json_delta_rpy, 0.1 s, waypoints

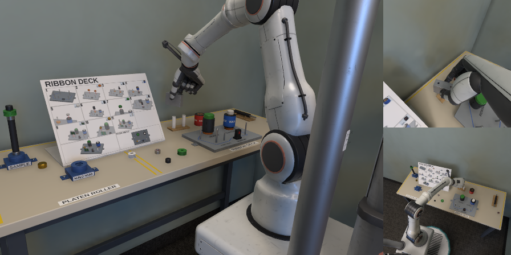R 741 -242 172, 46 14 -88, 30 -95 0, 9, tips 22 45 176, 23 86 178, 9 64 89, -14 61 79, -31 59 72. Base. Camera -204 604 450, 67 -67 -32, -70 -71 5

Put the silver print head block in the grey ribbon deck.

{"arm": {"position": {"x": -10.0, "y": -3.0, "z": 1.4}, "rotation": {"roll": -0.4, "pitch": 0.5, "yaw": -5.2}, "grip": 0.00, "thumb": {"thumb_x": 3.6, "thumb_y": 25.0, "thumb_z": -8.0}, "index": {"index_x": 3.4, "index_y": -23.0, "index_z": -9.0}, "middle": {"middle_x": 0.0, "middle_y": -0.3, "middle_z": 0.1}, "ring": {"ring_x": -0.5, "ring_y": -0.2, "ring_z": 0.0}, "little": {"little_x": 0.6, "little_y": -0.2, "little_z": 0.6}}, "base": {"forward": 0.2, "left": -0.4, "turn_left": 0.0}}
